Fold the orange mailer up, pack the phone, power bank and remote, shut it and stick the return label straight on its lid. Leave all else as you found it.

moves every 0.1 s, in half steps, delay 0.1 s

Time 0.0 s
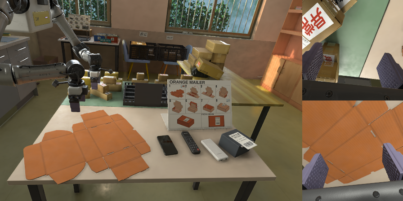C527 R424615445500600500490500599094e351566409 L418629541500600500510500401094e373588609

hold
L500498500
L503492498499498498500e508494504
L507482496498496494500e519486514
L510470493495494489500e532478522
L509460492494492487500e542470530
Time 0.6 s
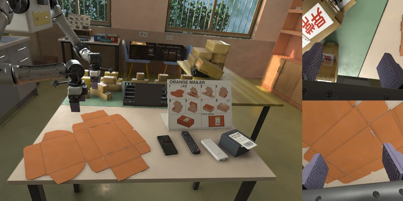C527 R424615445500600500490500599094e351566410 L419627541503600499512499401094e377585612

L506454494492490488500e551458536
L498450497492486488500e555448543
L489452505492484491500e557438549
L476456514491484494500e557428553
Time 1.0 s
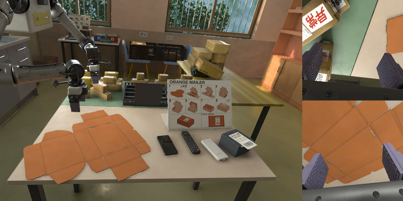C527 R425615445500600500490500599094e351566409 L420616540513599494521492403094e388574621

L467460527493480500500e554420555
L459466539496478505500e550416556
L452472551498476508500e544412555
L448476559501472512500e536412553
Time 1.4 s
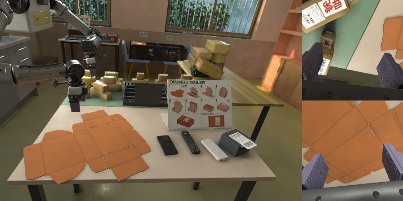C527 R425615445500600500490500599094e351566409 L412608546514599492535487407094e399556633

L447478564502470513500e525416548
L450480565504470514500e518420545
L453482563506472516500e511430538
L459484554506476513500e507442532
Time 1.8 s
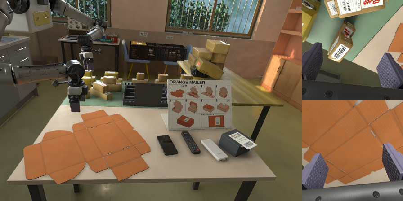C527 R424615445500600500490500599094e351566409 L401604560507600496556493417094e403539643

L468488543505480511500e504454524
L478492529503486508500e503466515
L488496515502492503500
hold
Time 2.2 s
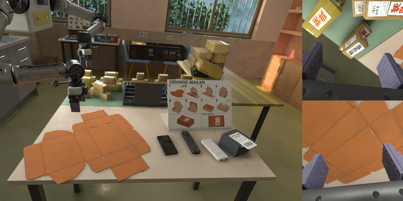C527 R424615445500600500490500599094e351566409 L395601568501600499567499425094e403532647

L497500499
hold
hold
hold
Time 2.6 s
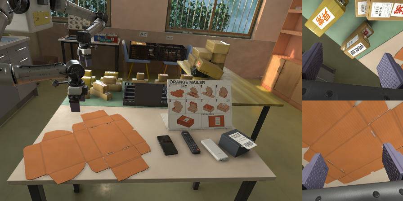C527 R424615445500600500490500599094e351566409 L394601569500600500567500426094e403532647

B502500496
B505500489
B507500482
B510500475
B514501469
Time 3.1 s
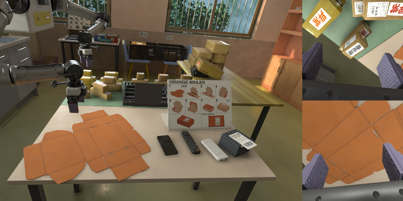C527 R423615442500600500494500600094e347566408 L397601566500600500564500423094e412532643

B517501463
B520501457
B523502451
B526504446
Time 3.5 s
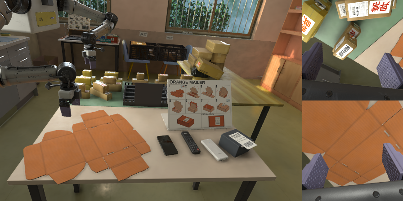C527 R418615431500600500506500600094e339566408 L408601558500600500554500416094e433532632

B529506441
B532507436
L502500499 B534509432
B537512428
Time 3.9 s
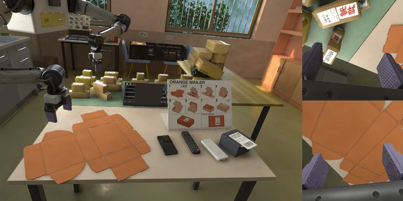C527 R410615419500600500524500597094e328566411 L424601545500600500538500407094e463532613

B539515425
B540519422
B541522420
B541525418
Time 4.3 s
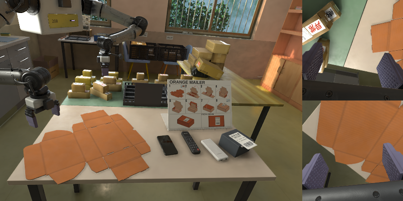C527 R399615409500600500546500589094e317566421 L441601529500600500516500401094e496532586

B540529416
B539531416
B537533417
B535536416
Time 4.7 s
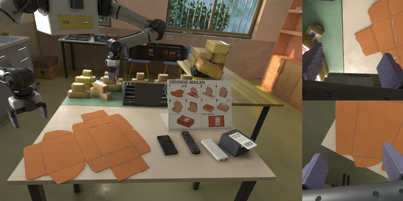C527 R386615408500600500567500574094e309566441 L457601513500600500490500401094e524532554

B532537418
B528538419
B524538421
B521538423
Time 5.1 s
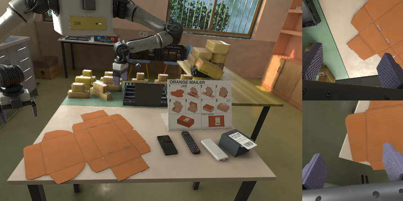C527 R373615414500600500583500555094e307566466 L468601498500600500466500406094e543532523

B518537427
B515535430
B512532435
B509530439
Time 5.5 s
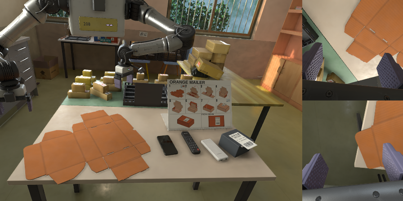C527 R363615427500600500593500536094e309566491 L474601488500600500446500416094e552532497

B506527444
B504524449
B503521455
B503518461
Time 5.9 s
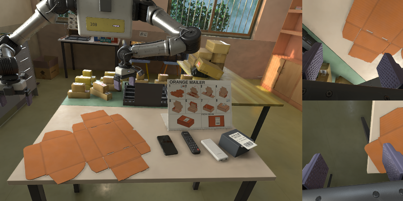C527 R355615440500600500598500520094e312566512 L475601483500600500433500426094e553532479

B501515467
B500512473
B501509480
B500506487
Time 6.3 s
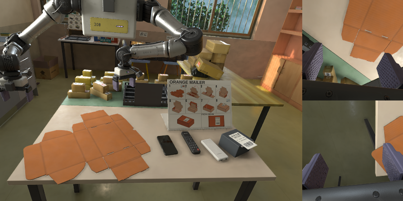C527 R351615450500600500599500510094e315566524 L474601480500600500426500433094e552532470

B499503493
hold
hold
hold
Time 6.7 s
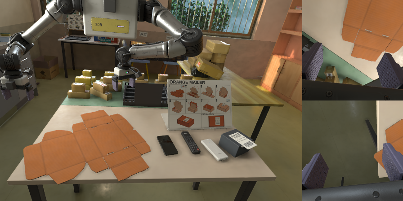C527 R350615451500600500600500508094e316566525 L474601480500600500425500434094e552532469

hold
hold
R502500499
R508504497501496497500
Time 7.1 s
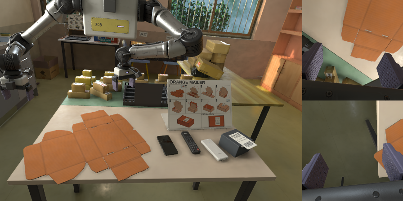C527 R350615451500600500600500508094e316566525 L474601479500600500425500434094e552532469

R521508496501490494500
R535514491502484492500
R550518488502478489500e516514477
R562520485501470487500e520514469
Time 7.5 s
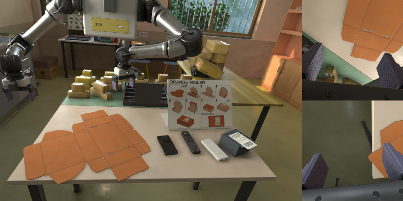C527 R356617450505600501598495517094e319569522 L474601479500600500425500434094e552532469

R577522482501464483500e526518463
R592524479501458480500e532520454
R604520479498452479500e536520447
R614516476496446476500e542518441
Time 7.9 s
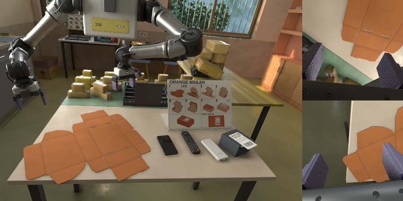C527 R374622446517598505588483545094e325573512 L474601480500600500425500434094e552532469

R621514476496440476500e548514434
R627508477492436477500e552508427
R631504480490434478500e554502423
R630500482488430479500e558494418
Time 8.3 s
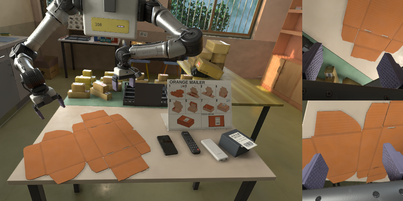C527 R401625441530595512554473580094e337575496 L474601479500600500425500434094e552532469

R627494485485426481500e560486414
R621490486483426482500e562476413
R610490489481426486500e563468414
R598490488481426489500e564458416
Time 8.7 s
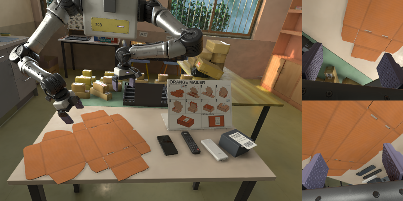C527 R429624438534592520499479598094e351570477 L474601480500600500425500434094e552532469

R584490485480428492500e565450421
R570488482478432496500e564444426
R557488477477434498500e560438431
R542490472479436502500e557434438
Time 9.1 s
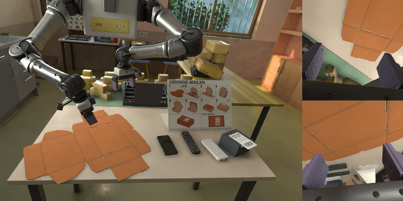C527 R446622435527594521448496585094e365558461 L474601479500600500425500434094e552532469

R530488466479440504500e555434446
R519486461478446507500e551432454
R510486457480452509500e545432460
R500484454482456509500e541436468
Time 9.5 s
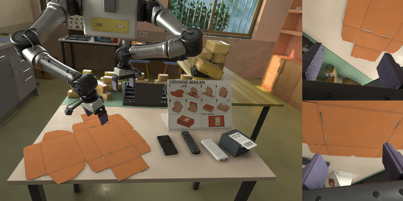C527 R452619427514598515416504555094e377543450 L474601479500600500425500434094e552532469

R498482453482460509500e537440473
R495482457484468508500e532446479
R493482461487474509500e528458484
R494482466488478508500e521464488
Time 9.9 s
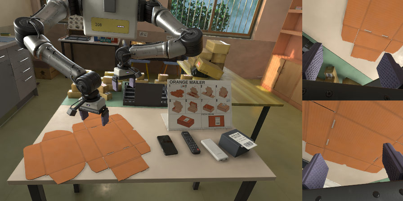C527 R451615417505600505404503529094e384532446 L474601479500600500425500434094e552532469

R494486473492484506500e516472492
R496492483496490505500e514480496
R497496492
R499498498498500501500
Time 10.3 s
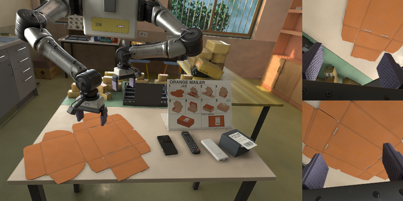C527 R450613412500600501402500518094e386527444 L474601479500600500425500434094e552532469

hold
hold
hold
R500504500 L500502500
R500514500e500514500 L500512500e500514500
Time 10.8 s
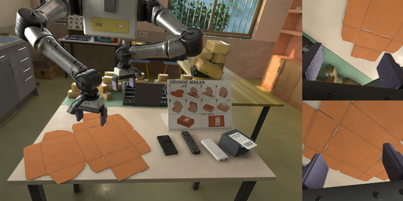C527 R450613412500600500402500519094e386527444 L474601479500600500425500434094e552532469

R500526500e499528498 L500528500e500528500
R501540502e500540500 L500540500e500540500
R500550500e501548502 L500550500e498546501
R500552500e501550502 L500552500e499550503
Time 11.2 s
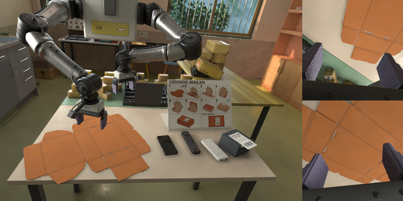C527 R450620412500600500402500519094e387536444 L474608479500600500425500434094e552540469

R500546500e500544500 L498546501e500544500
R500542500e500542500 L500542500e500542500
R500540500e500540500 L500540500e500540500
R500538500e500538500 L500538500e500538500
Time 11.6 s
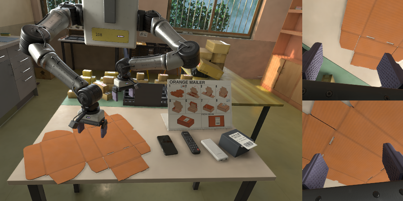C527 R450630412500600500402500519094e387545445 L474619480500600500425500434094e552550469

R500538500e500538500 L500536500e500538500
R500538500e500540500 L500538500e500540500
R501538502e500538500 L500538500e500538500
R500534500e499534498 L500534500e502534499
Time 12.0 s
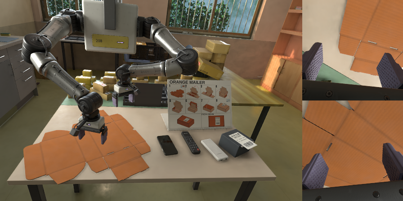C527 R450639412500600500402500519094e387554445 L474627480500600500425500434094e552558469

R500522500e496526498 L500522500e501526497
Le502514499
hold
hold
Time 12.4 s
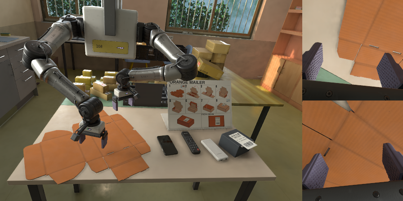C527 R450642412500600500402500519094e386557444 L474631480500600500425500434094e552562469

hold
hold
R499536498500500500460 L496546498500502500460
R496568498500500500460 L494592494500504500460e481550508
